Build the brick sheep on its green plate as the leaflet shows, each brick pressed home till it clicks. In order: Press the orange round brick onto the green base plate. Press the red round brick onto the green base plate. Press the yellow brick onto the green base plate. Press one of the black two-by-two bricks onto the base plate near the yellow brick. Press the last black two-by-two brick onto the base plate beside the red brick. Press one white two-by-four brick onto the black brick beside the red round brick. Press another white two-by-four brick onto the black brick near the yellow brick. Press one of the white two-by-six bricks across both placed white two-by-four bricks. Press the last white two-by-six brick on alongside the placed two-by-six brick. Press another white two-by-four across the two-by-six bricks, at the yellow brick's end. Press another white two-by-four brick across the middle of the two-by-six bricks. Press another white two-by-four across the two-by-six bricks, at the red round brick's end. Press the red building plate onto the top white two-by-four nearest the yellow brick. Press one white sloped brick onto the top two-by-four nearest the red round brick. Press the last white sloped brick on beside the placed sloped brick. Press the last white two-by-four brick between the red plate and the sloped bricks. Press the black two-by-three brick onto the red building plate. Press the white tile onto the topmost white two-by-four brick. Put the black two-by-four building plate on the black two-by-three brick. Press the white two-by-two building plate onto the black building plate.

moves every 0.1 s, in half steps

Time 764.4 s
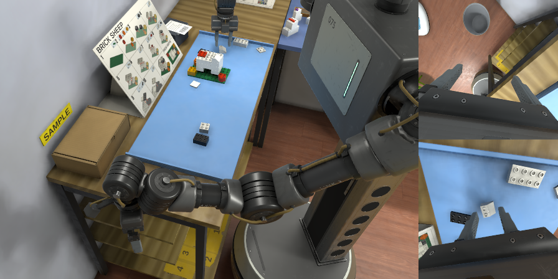C548 R523721588500600500600500505045e570613581 L462706357500600500481500598110e536673360

hold
hold
R501506498
R502516496
R502526496
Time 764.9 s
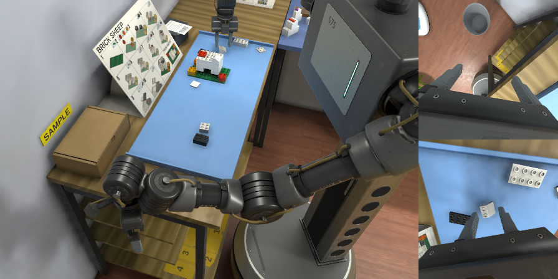C548 R523723588500600500600500504045e570613581 L462706357500600500481500598110e536673360

R501530498
R500524500
R500516500
R500508500
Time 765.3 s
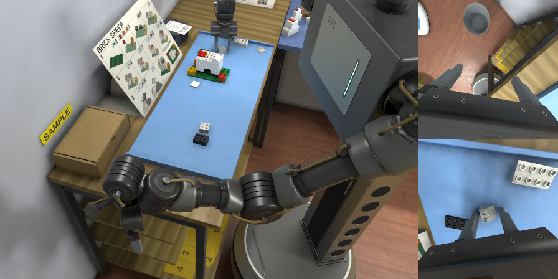C548 R523727588500600500600500505045e566614580 L462706357500600500481500598110e536673360

hold
R500502500
hold
R501500498500500500460
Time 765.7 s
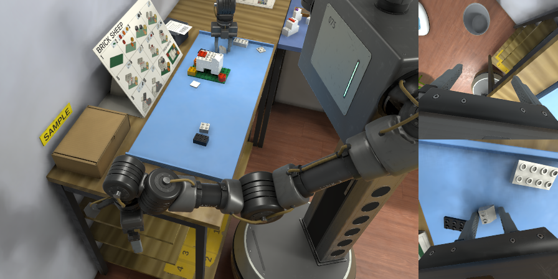C548 R523728588500600500600500505045e565614580 L462706357500600500481500598110e536673360

R501498498500500500460
R500498500500500500460
R500500500500500500469
hold
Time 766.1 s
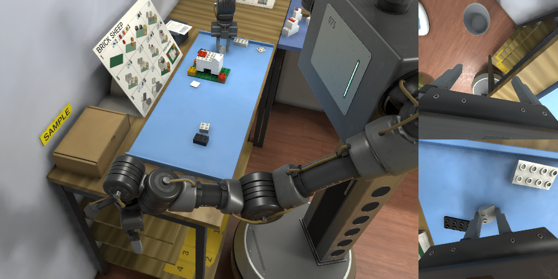C548 R523728588500600500600500504031e565614580 L462706357500600500481500598110e536673360

hold
R500492500
R501478498e513490506
R498458486500506500500
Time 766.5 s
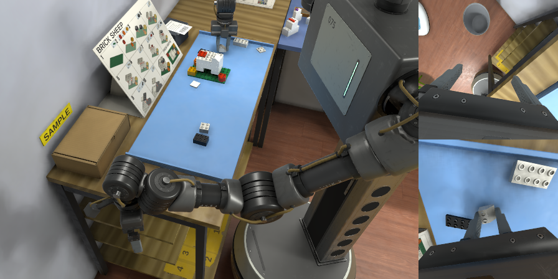C548 R523726587500600500600500504031e566613580 L462706357500600500481500598110e536673360

R497438463500512500500
R490426436500518500500
R488426417500522500500
R486432407498524499500
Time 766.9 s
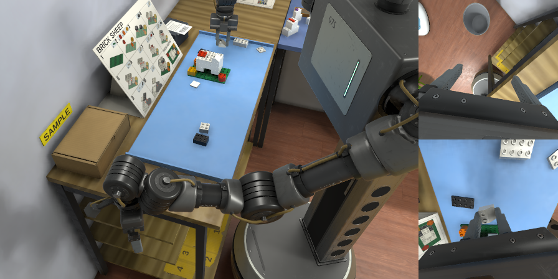C548 R521712574499600500600501491031e573611581 L462706356500600500481500598110e536673360

R486434403498526499500
R485438405499526497500
R487440410501524498500
R488456422500518500500
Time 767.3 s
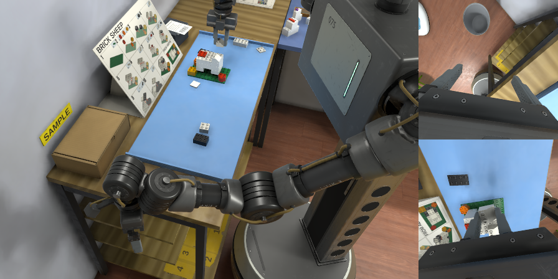C548 R518700557500600501597501475031e570610581 L462706357500600500481500598110e536673360

R492480437498514499500
R494506460498508499500
R496520480
R499520493
